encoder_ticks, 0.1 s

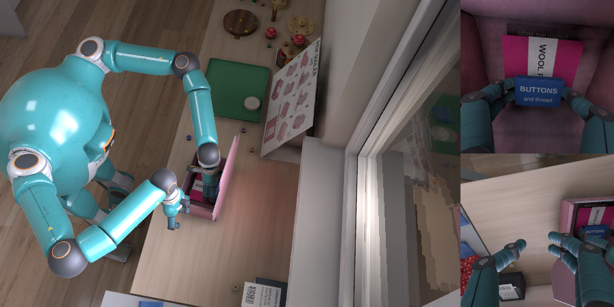R joints 108 71 -76 112 95 -85 -23, 487 -188 977, 13 0 -99, 3 100 1, 34, tips 0 -26 145, 12 25 147, -12 25 146. L joints 117 30 -101 76 103 -67 -23, 546 -8 859, 7 0 -100, 0 100 0, 70, tips 0 46 145, 12 -40 146, -12 -41 146. Torso joints 434. Base. Camera 725 -656 2234, -10 50 -86, 97 24 3
3280,2855,1186,3318,3133,1081,1787,34,0,-26,145,12,25,147,-12,25,146,3382,2395,903,2912,3224,1282,1781,70,0,46,145,12,-40,146,-12,-41,146,434,0,0,2048

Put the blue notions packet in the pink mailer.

3280,2855,1186,3317,3133,1080,1787,34,0,-26,146,12,26,146,-12,25,147,3381,2394,901,2912,3223,1282,1782,56,0,45,145,12,-40,146,-12,-40,146,434,0,0,2048
